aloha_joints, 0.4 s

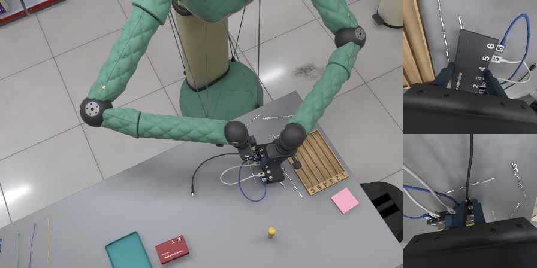R joints 47 65 -63 118 -108 70 162, 659 -316 69, 13 25 -96, -92 40 -2, 15. L joints 61 5 -75 81 -111 81 51, 739 -274 60, -8 -30 -95, -31 -90 31, 70. Torso joints 837. Camera 1145 -764 1692, -37 19 -91, 57 82 -6
[1.064, 0.086, -1.311, 1.412, -1.929, 1.405, 0.888, 0.64, 0.822, 1.134, -1.108, 2.057, -1.881, 1.223, 2.825, 0.13, 0.837]

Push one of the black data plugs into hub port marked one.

[1.055, 0.083, -1.297, 1.415, -1.919, 1.395, 0.918, 0.54, 0.840, 1.139, -1.109, 2.046, -1.849, 1.270, 2.768, 0.00, 0.837]
